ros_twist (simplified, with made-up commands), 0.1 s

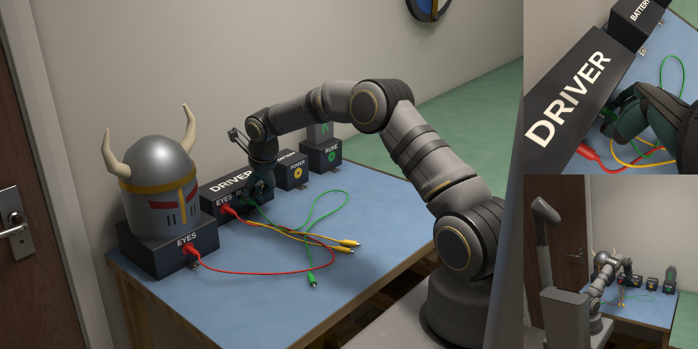R 627 -37 34, 26 54 -80, -2 -83 -56, 1, tips 14 29 90, 15 47 92, 5 38 53. Base. Camera -240 670 655, 68 -59 -44, -68 -73 -7

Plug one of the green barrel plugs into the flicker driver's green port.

twist: {linear: {x: -0.014, y: -0.005, z: -0.006}, angular: {x: 0.00, y: 0.04, z: -0.02}}
gripper: {position: 0.000}
thumb: {thumb_x: -0.010, thumb_y: -0.070, thumb_z: 0.040}
index: {index_x: -0.015, index_y: 0.075, index_z: 0.045}
middle: {middle_x: 0.000, middle_y: 0.000, middle_z: 0.000}
cmd_vel: {linear: {x: 0.000, y: 0.000}, angular: {z: 0.00}}
